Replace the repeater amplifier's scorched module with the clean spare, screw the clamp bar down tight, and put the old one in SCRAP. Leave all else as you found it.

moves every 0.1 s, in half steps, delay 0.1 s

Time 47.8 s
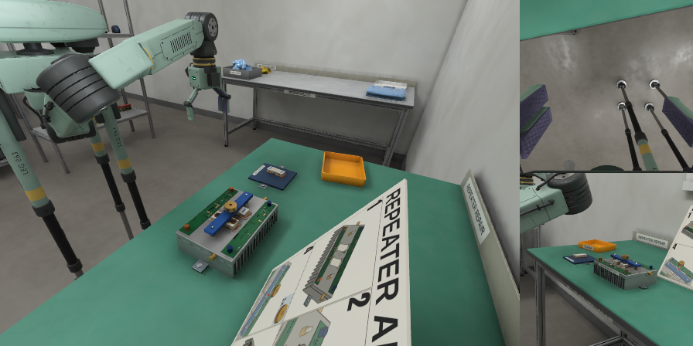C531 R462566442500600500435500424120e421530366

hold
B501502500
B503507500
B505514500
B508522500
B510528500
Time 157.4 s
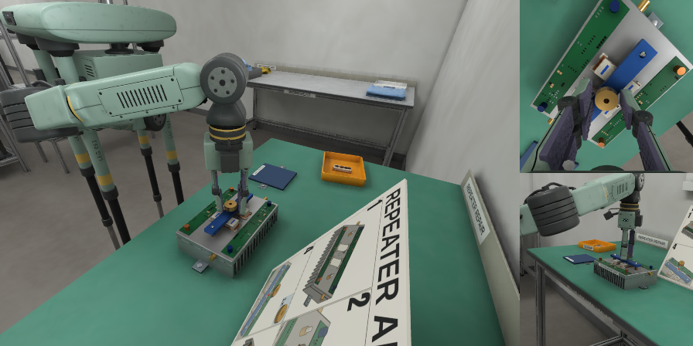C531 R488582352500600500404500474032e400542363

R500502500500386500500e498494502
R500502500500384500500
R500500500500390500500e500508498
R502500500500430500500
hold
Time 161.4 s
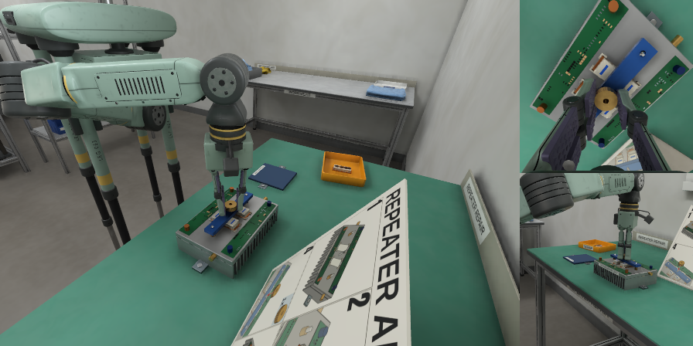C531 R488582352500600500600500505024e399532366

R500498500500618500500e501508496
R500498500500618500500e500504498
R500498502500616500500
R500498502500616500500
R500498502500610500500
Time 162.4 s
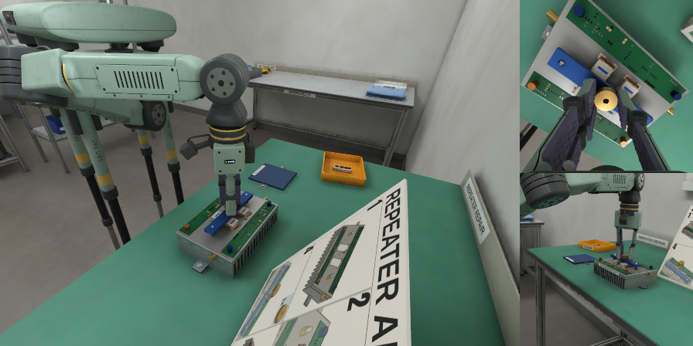C531 R488582352500600500515500401024e399527369

R500498502500500500508
hold
hold
R500500498500492500500
R500500500500452500500e499522490
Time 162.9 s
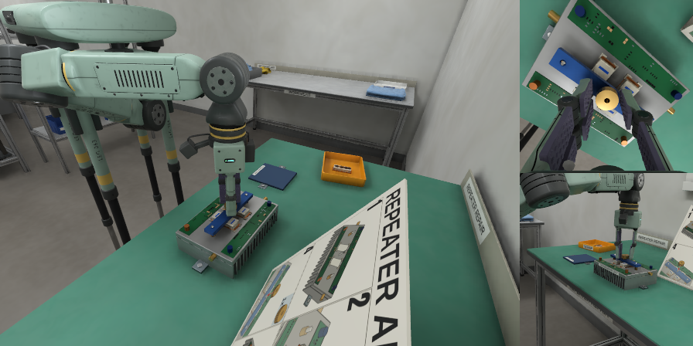C531 R488582352500600500515500401032e399527369

R500500500500410500500
R500502500500388500500
R500500500500384500500
R500500500500386500500
R500500500500386500500
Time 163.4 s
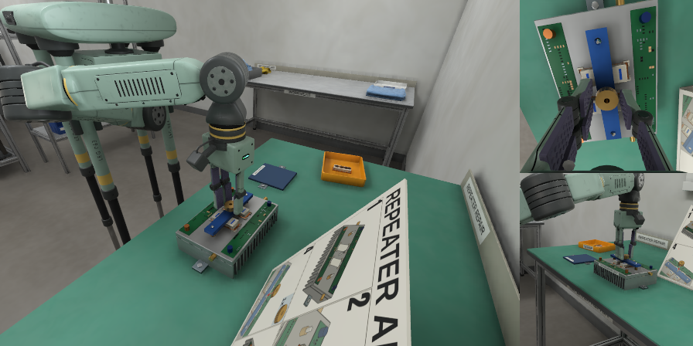C531 R488582353500600500584500446032e399534366

R500500500500386500500
R500500500500382500500
R500500500500384500500
R500500500500384500500e505508497
R500500500500386500500
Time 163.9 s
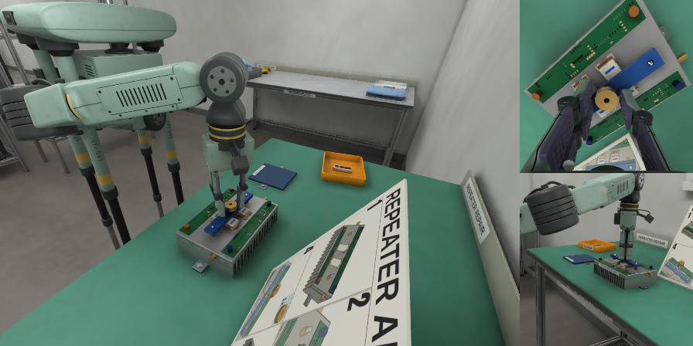C531 R488582352500600500589500546032e400541363

R500500500498384500500
R500502500500384500500e500494502
R500500500500384500500
R500498500500386500500
R500500500500384500500e498496502
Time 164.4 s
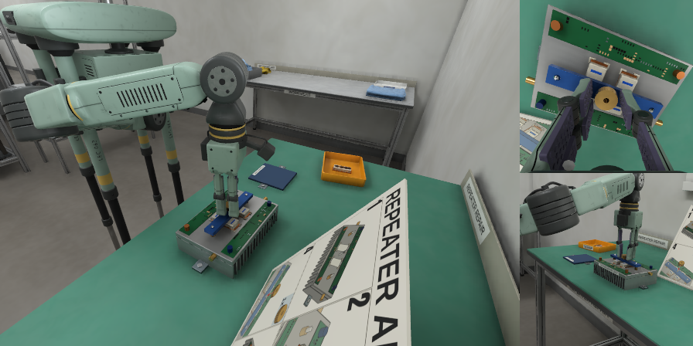C531 R488582352500600500505500600032e400541363

R500502500500384500500
R498500500500382500500e502504498
R500500500500386500500e500494502
R500500500500384500500
R500498500500384500500e500500500
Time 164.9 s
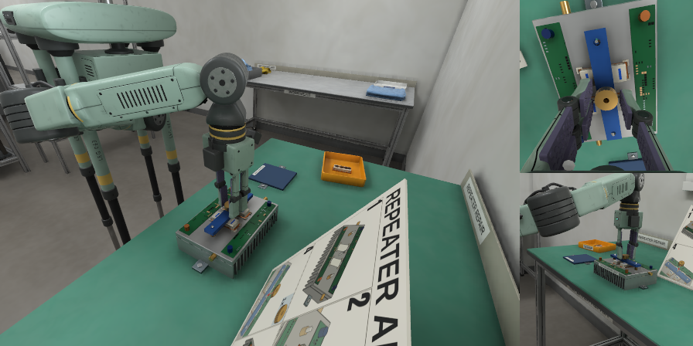C531 R488582352500600500417500555032e400542363

R502502500500382500500e500492502
R500500500500382500500
R500500500500384500500e502506498
R500500500500386500500e500494502
R500500500500384500500
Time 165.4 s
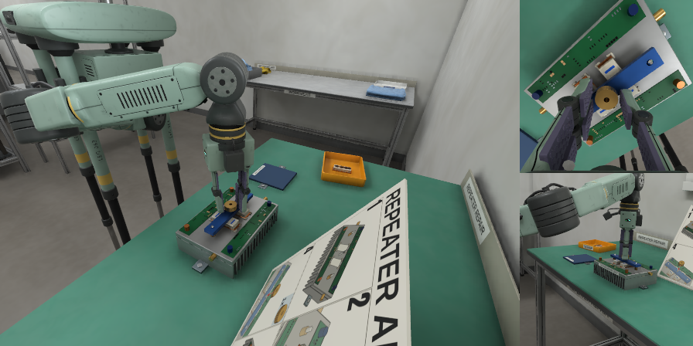C531 R488582352500600500411500455032e400542362

R500498500500382500500
R500502500500392500500
R500502500500430500500
R500500500500472500500
hold
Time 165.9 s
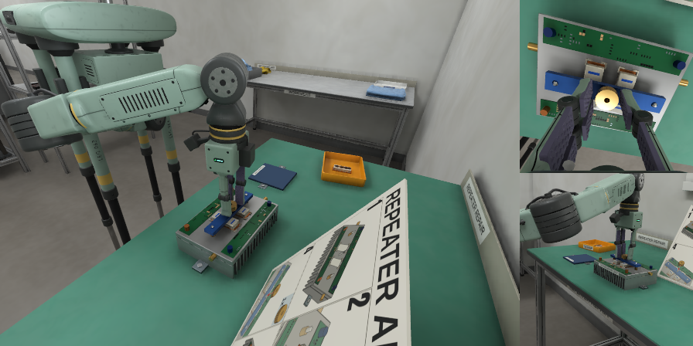C531 R488582353500600500472500404032e401545362

hold
R500500500500500500468
hold
hold
hold
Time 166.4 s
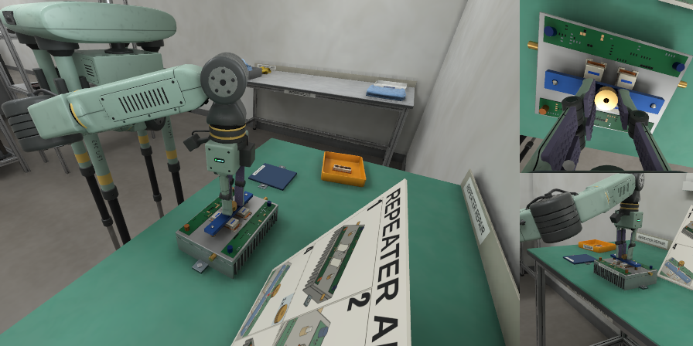C531 R488582352500600500474500403025e401545362

hold
hold
hold
hold
R500500502500508500500
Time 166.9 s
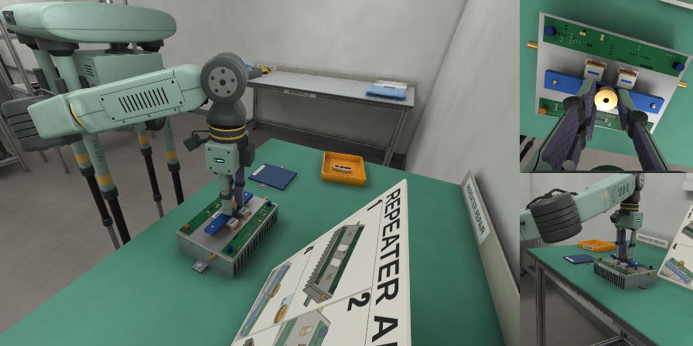C531 R488582352500600500474500403024e401545362

R500500502500546500500
R500500502500590500500e495474507
R500500500500612500500
R500500500500616500500
R500500500500616500500
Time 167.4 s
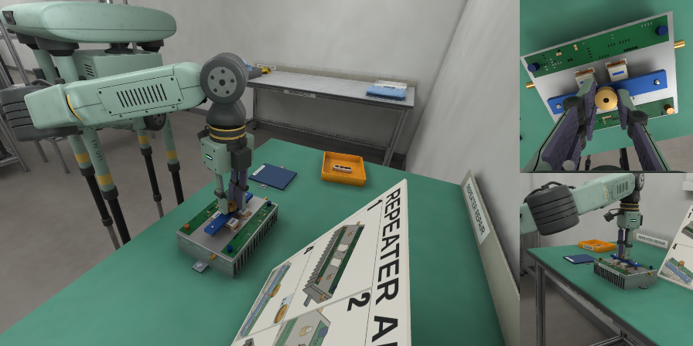C531 R488582352500600500422500438024e400541363

R500500500500616500500
R500500500500614500500
R500500500500616500500
R500500500500618500500e499480508
R500500500500618500500e499490504
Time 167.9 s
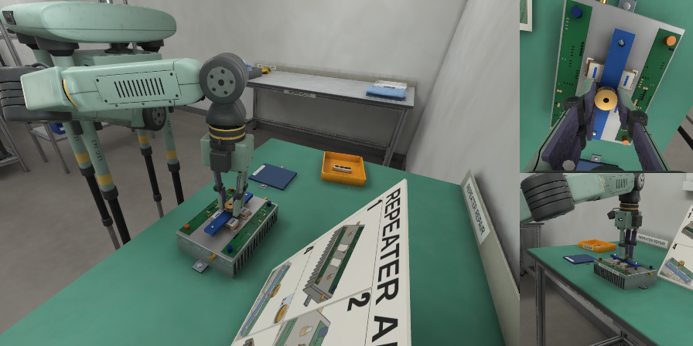C531 R488582352500600500407500536024e399534365

R500500500500616500500e499492504
R500500500500616500500e502500500
R500498500500618500500
R500498500500618500500e505506497
R500498500500618500500
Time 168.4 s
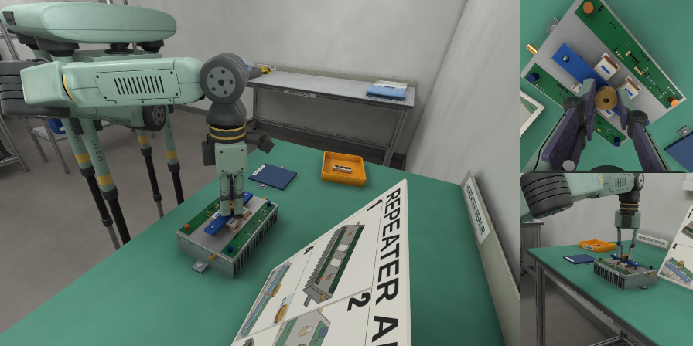C531 R488582352500600500485500599024e399532366

R500498500500616500500e500504498
R500498500500614500500e500504498
R500498500500614500500e500500500
R500498500500616500500e500502500
R500498500500618500500
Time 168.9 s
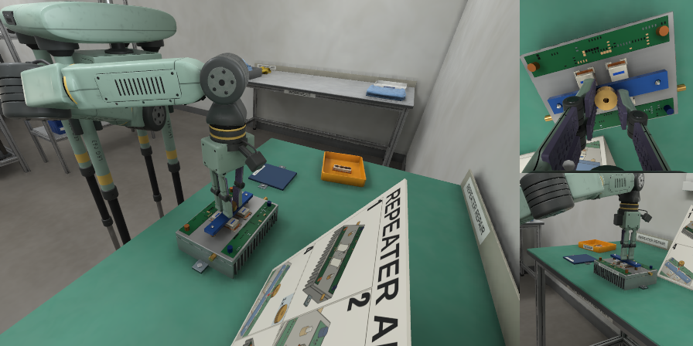C531 R488582352500600500578500563024e399533366

R500498500500618500500e500496502
R500498500500618500500e500500500
R500498502500614500500e501508496
R500498502500616500500e500504498
R500498502500616500500
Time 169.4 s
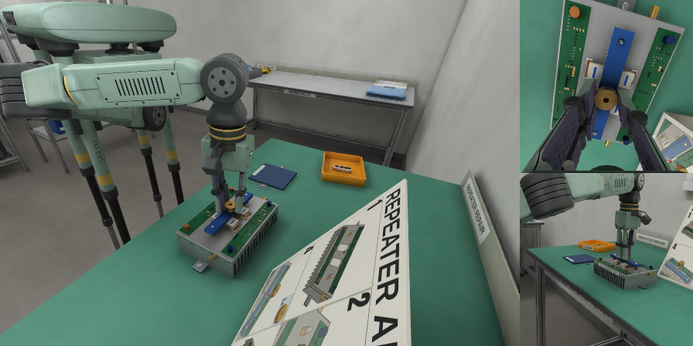C531 R488582352500600500593500464024e399533366

R500498502500616500500e500496502
R500498502500618500500e500498500
R500498502500608500500
R500498502500568500500
R500498502500526500500
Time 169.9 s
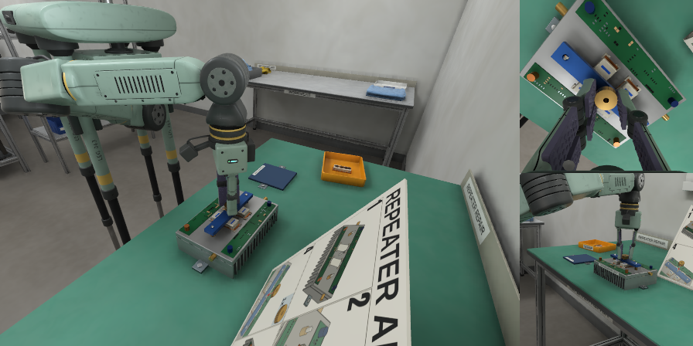C531 R488582352500600500520500402024e399531367

hold
hold
R500498502500500500510
R500498502500500500508
hold
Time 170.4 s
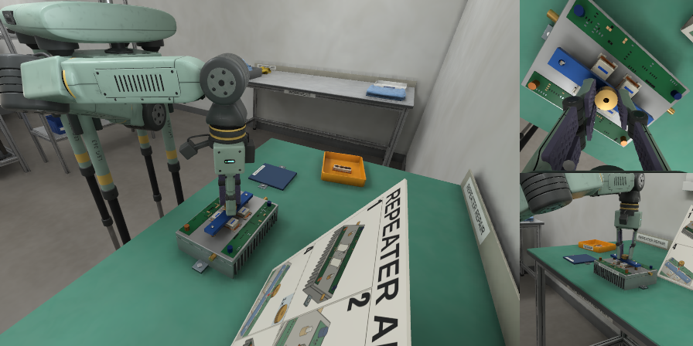C531 R488582352500600500515500401026e399530367

hold
R500500498500492500500
R500500500500452500500
R500500500500410500500
R500502500500388500500
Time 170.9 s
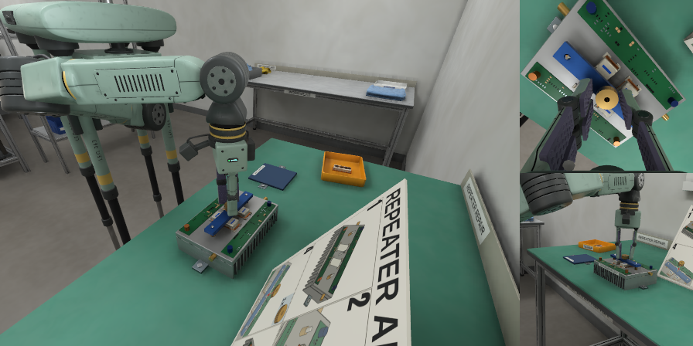C531 R488582353500600500537500407032e399531367

R500500500500386500500
R500500500500386500500e504536486
R500500500500382500500
R500502500500384500500
R500500500500386500500
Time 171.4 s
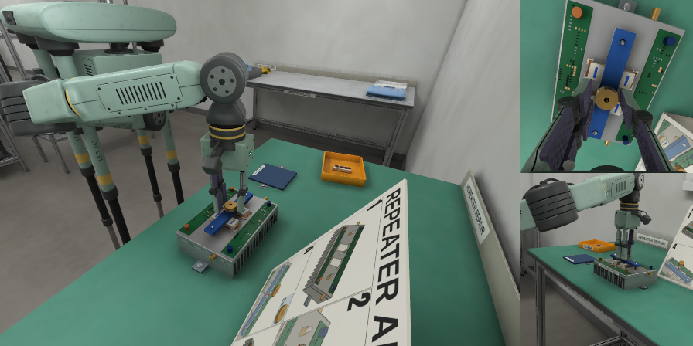C531 R488582352500600500599500484032e400539363

R502500500500384500500e502500500
R500500500500384500500
R500500500500386500500e502504498
R500500500500384500500e498496502
R500500500500384500500
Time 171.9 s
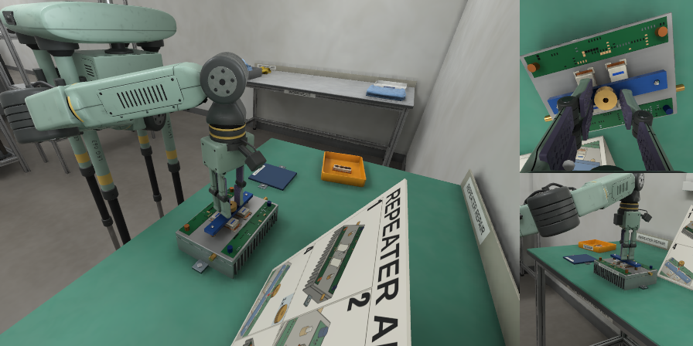C531 R488582352500600500563500578032e400542362

R500500500500384500500e500506498
R500502500500386500500e498494502
R500500500500384500500
R500498500500384500500e502506498
R500500500500384500500e498496502
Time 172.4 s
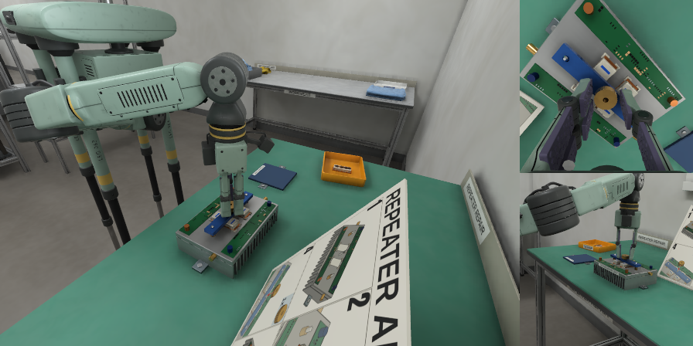C531 R488582353500600500463500593032e400542363

R498500500500386500500
R498500500500386500500e498496502
R502502500500384500500e500494502
R500500500500382500500
R500498500500384500500e498502500
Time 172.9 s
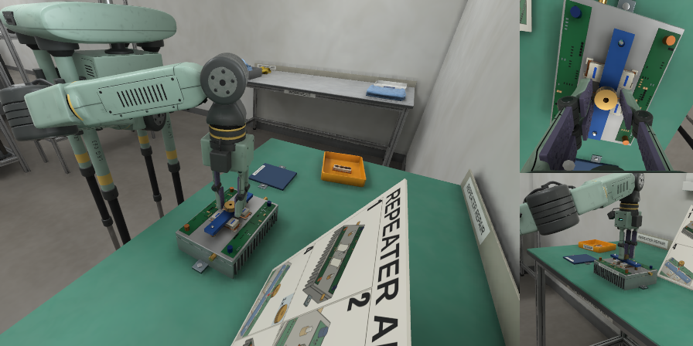C531 R488582352500600500401500516032e400541363

R500500498500384500500e500494502
R500500500500384500500
R500500500500384500500
R500500500500386500500
R500500500500390500500e500494502
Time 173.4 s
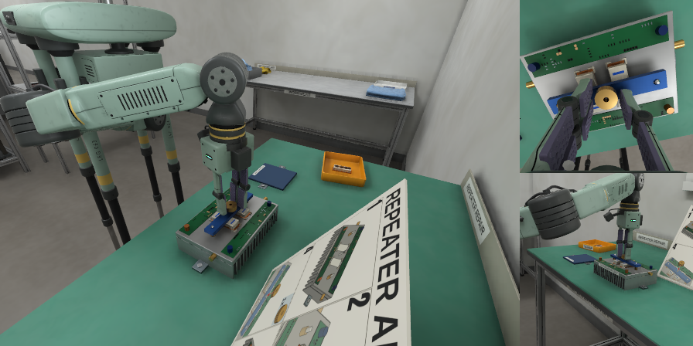C531 R488582352500600500436500423032e401543362

R500500500500430500500
R500500500500474500500
R500500500500496500500
hold
hold
hold
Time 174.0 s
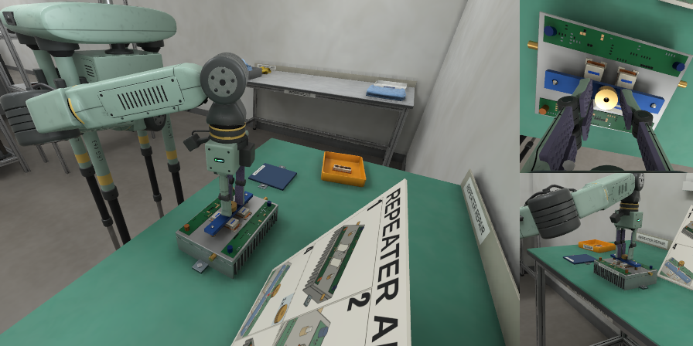C531 R488582352500600500474500404032e401543362

R502500500500500500468
hold
R500500500
hold
hold
hold
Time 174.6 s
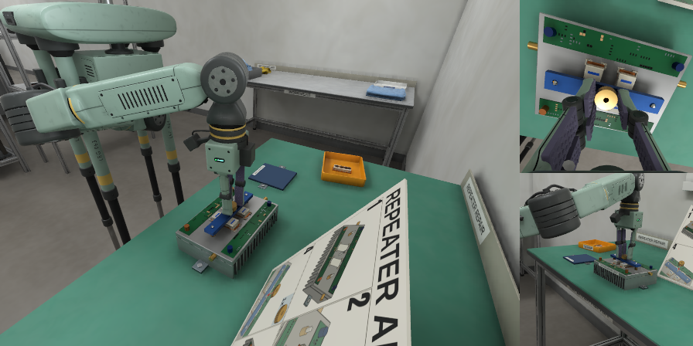C531 R488582352500600500473500404025e401543362

hold
hold
R500500502500524500500e497488504
R500500502500568500500
R500500502500604500500
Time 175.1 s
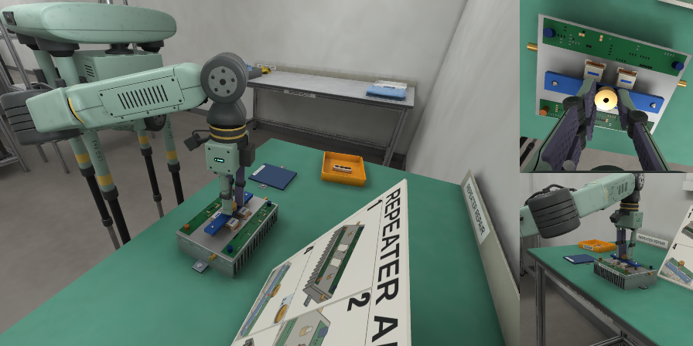C531 R488582352500600500468500405024e401542363

R500500502500616500500
R500500502500618500500
R500500502500616500500
R500500502500618500500e496462516
R500500502500616500500e499484506
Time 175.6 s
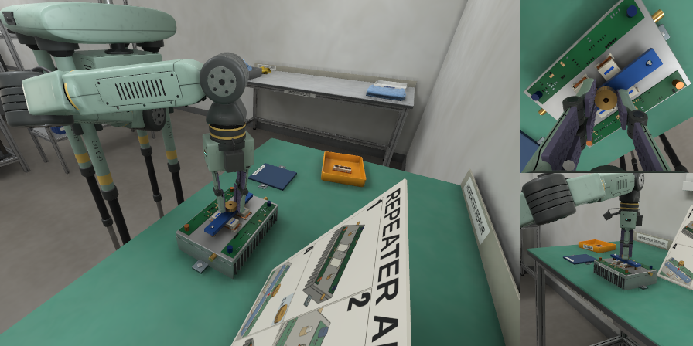C531 R488582352500600500403500475024e399535365

R500500502500618500500
R500500502500616500500e500498500
R500500502500616500500e500504498
R502500500500618500500
R502500500500618500500e500506498
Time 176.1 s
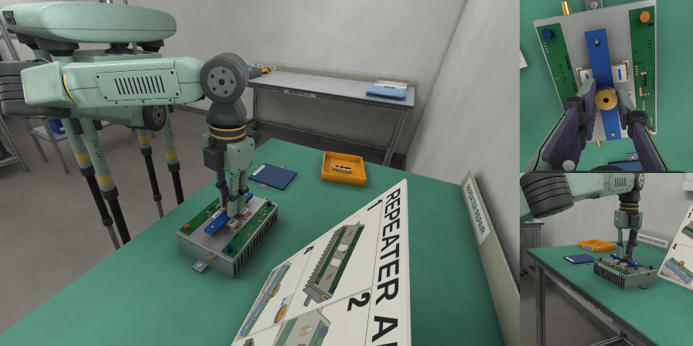C531 R488582352500600500429500571024e399533366

R502500500500618500500
R500500500500616500500e498506498
R500500500500618500500e498500500
R500500500500616500500e498500500
R500500500498616500500e500500500
